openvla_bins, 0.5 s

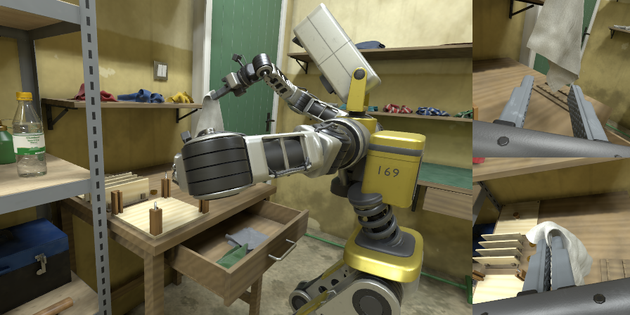R -77 -228 997, -79 39 47, 44 -17 88, 4. L -113 -7 843, 1 -25 97, 100 6 0, 40. Base. Camera 1182, 6 -97 -22

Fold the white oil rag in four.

128 128 128 128 128 128 16 128 128 128 128 128 128 93 128 128 128
